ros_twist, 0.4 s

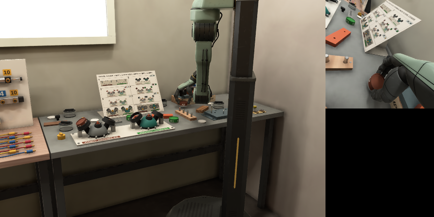R 253 -466 42, 0 0 -100, 100 2 0, 50, tips 20 21 148, 31 90 150, 8 90 150, -13 49 72. Base. Camera -72 1547 568, 22 -94 -27, -97 -23 0

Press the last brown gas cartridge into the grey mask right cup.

twist: {linear: {x: 0.000, y: 0.000, z: 0.034}, angular: {x: 0.00, y: 0.00, z: 0.00}}
gripper: {position: 0.035}
thumb: {thumb_x: 0.000, thumb_y: 0.000, thumb_z: 0.000}
index: {index_x: 0.000, index_y: 0.000, index_z: 0.000}
middle: {middle_x: 0.000, middle_y: 0.000, middle_z: 0.000}
ring: {ring_x: 0.000, ring_y: 0.004, ring_z: -0.008}
cmd_vel: {linear: {x: 0.000, y: 0.000}, angular: {z: 0.000}}
